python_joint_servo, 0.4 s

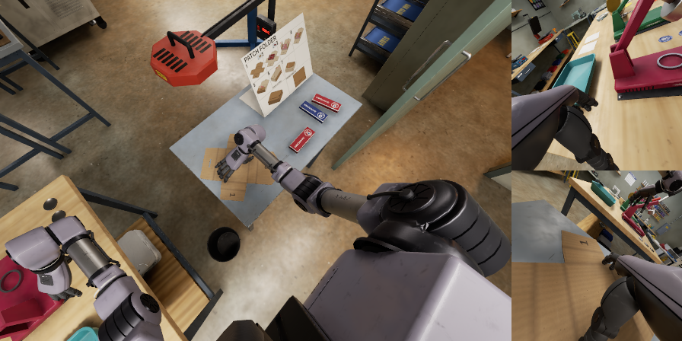R joints 18 7 72 43 -84 -89, 491 -226 -5, 6 -2 -100, 11 99 -1, 96, tips 15 -38 106, 29 132 104, 5 133 105, -19 133 102, -45 125 82. L joints 40 6 51 -25 -100 117, 575 428 137, 15 -3 -99, 52 -85 11, 96, tips 15 12 123, 26 -105 124, 5 -106 125, -16 -106 122, -40 -102 103. Torso joints 652. Base. Camera 199 -40 839, 25 -26 -93, -72 -69 0
right.servo_j([0.314, 0.116, 1.256, 0.742, -1.473, -1.547])
right.gripper.move(0.096)
right.move_thumb(0.015, -0.038, 0.106)
right.move_index(0.029, 0.132, 0.104)
right.move_middle(0.005, 0.133, 0.105)
right.move_ring(-0.019, 0.133, 0.102)
right.move_little(-0.045, 0.125, 0.082)
left.servo_j([0.700, 0.110, 0.886, -0.444, -1.750, 2.040])
left.gripper.move(0.096)
left.move_thumb(0.015, 0.012, 0.123)
left.move_index(0.026, -0.105, 0.124)
left.move_middle(0.005, -0.106, 0.125)
left.move_ring(-0.016, -0.106, 0.122)
left.move_little(-0.040, -0.102, 0.103)
torso.move(0.652)
base.move(0.000, 0.000, 0.000)

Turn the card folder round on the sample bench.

right.servo_j([0.274, 0.150, 1.295, 0.768, -1.650, -1.769])
right.move_thumb(0.016, -0.038, 0.107)
right.move_index(0.029, 0.132, 0.105)
right.move_middle(0.005, 0.129, 0.108)
right.move_ring(-0.019, 0.133, 0.101)
left.servo_j([0.696, 0.110, 0.892, -0.445, -1.753, 2.039])
